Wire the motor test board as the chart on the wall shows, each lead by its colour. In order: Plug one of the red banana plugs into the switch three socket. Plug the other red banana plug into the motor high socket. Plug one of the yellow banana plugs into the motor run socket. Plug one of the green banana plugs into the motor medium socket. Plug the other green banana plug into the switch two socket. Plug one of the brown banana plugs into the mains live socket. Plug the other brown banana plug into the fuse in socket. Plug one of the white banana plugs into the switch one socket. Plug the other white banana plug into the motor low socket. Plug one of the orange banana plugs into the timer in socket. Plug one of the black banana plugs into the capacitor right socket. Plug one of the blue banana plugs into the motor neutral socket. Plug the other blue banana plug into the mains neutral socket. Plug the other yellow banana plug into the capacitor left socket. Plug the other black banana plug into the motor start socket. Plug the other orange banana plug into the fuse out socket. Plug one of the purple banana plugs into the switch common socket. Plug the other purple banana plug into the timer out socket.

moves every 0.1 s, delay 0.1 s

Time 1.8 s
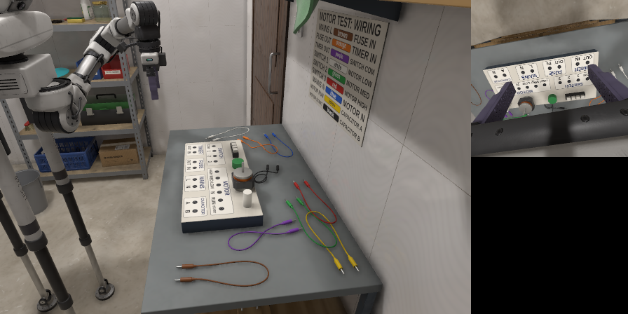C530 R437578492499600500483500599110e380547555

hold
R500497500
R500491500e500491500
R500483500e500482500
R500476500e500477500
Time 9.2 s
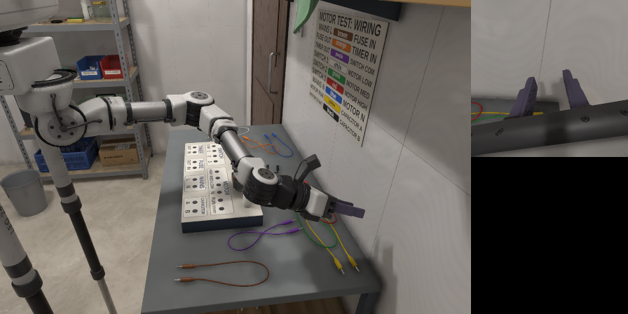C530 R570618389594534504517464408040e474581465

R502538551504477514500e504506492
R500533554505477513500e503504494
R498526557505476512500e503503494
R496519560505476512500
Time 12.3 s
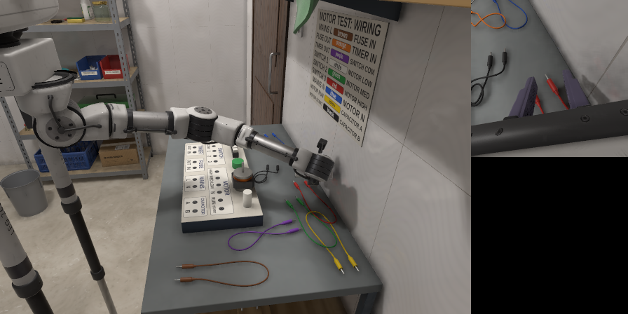C530 R565646474512559580599500485039e476590458

R500525507e499507498
R500519505e501506496
R501512502
R500508501
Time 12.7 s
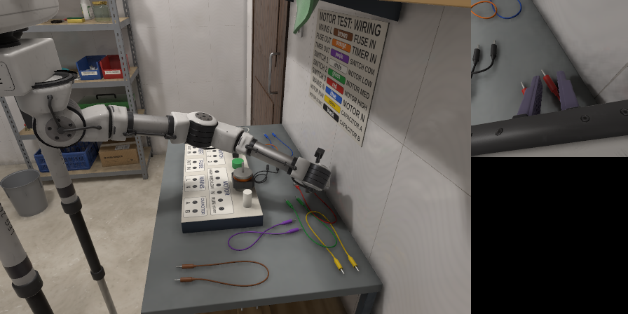C530 R565656476513559579599500484024e476594456

hold
hold
R500500500500500500476
hold
hold
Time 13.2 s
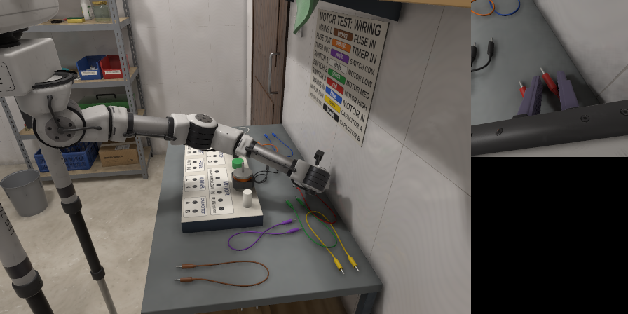C530 R565657477513559579599500484024e475595456

hold
hold
hold
hold
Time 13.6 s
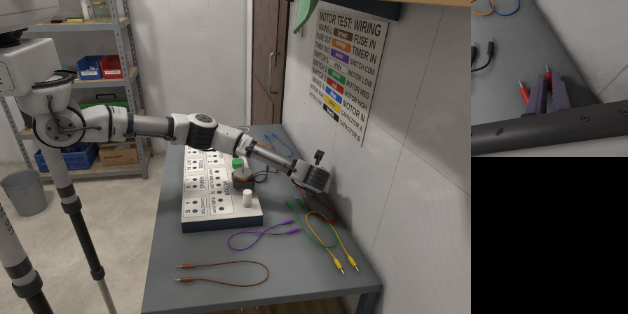C530 R565657477513559579599500484010e475595456

hold
R500497500
R500492500
R500484500
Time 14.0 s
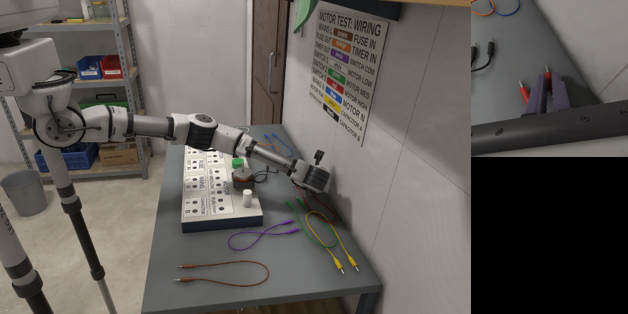C530 R565657477513559579599500484010e475595456

R499477499
R497469494499500499500
R493464489497500499500
R488460480495500499500
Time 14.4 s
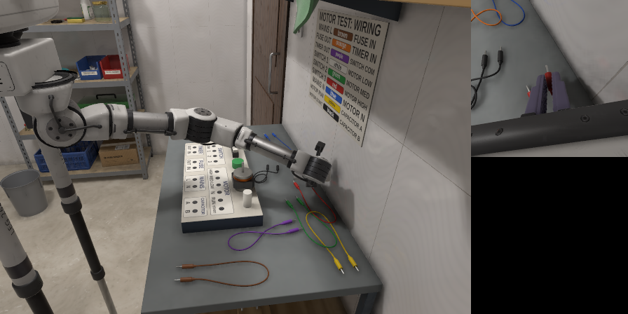C530 R565647476513560579599499484010e475591460

R484457473493499499500e494478517
R481455466491499498500
R479454463489500498500
R478452462489500496500e495466513
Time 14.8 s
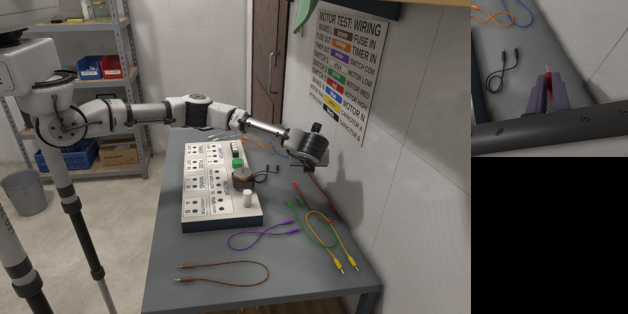C530 R558630465515567573599495484010e472582468

R478451462490500494500
R478449462492500490500e491439510
R479450463494501485500e487424507
R478449464497501481500e483427503
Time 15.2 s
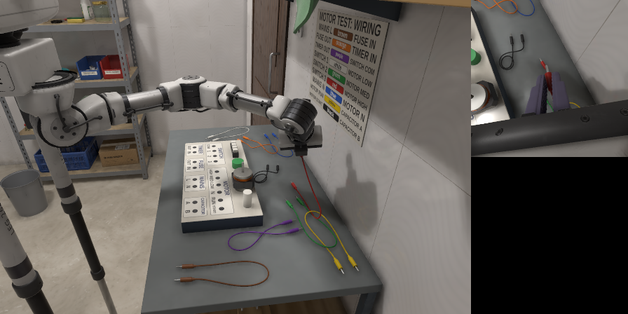C530 R549609449523575562597483484010e469565473

R478450463498502478500e485452501
R479450463499503477500e488468500
R480450464500504477500e490475499
R480449464501505476500e492475496
